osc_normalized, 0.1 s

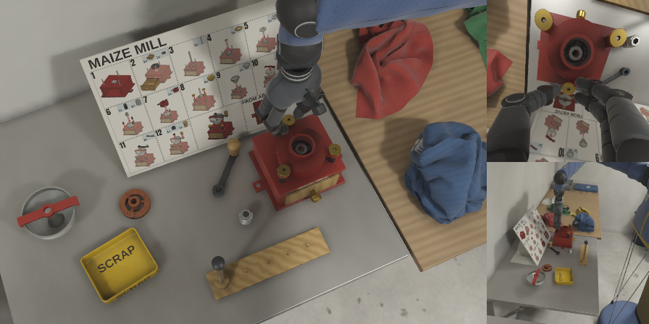R 693 -289 145, 0 0 -100, -2 100 0, 25, tips 0 -24 177, 15 23 178, -15 23 178. Base. Camera 249 66 1213, 35 -19 -92, -50 -86 -1

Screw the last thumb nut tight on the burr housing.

[0.000, 0.000, 0.000, 0.003, 0.000, 0.274, 0.68, 0.000, 0.000, 0.000, 0.000, 0.000, 0.000, 0.000, 0.000, 0.000, 0.000, 0.000, 0.000]
